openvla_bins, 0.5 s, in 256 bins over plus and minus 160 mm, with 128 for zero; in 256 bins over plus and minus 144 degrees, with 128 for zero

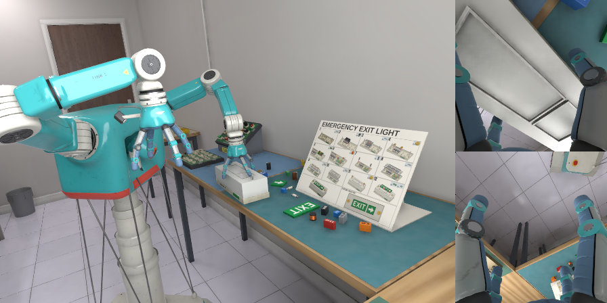R -154 14 725, 12 96 25, 77 -25 59, 126, tips 0 -73 123, 72 0 123, 0 72 123, -72 0 123. L 50 89 1287, 12 96 25, 91 -21 35, 124, tips 0 66 124, 102 0 103, 0 -71 123, -102 0 102. Base. Camera 486, -11 -96 -25

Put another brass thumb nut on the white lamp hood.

128 128 128 128 128 128 255 128 128 128 128 128 128 128 128 128 128 128 128 126 112 124 128 128 128 255 128 151 111 128 128 128 128 111 114 128 128 128 128 128 128
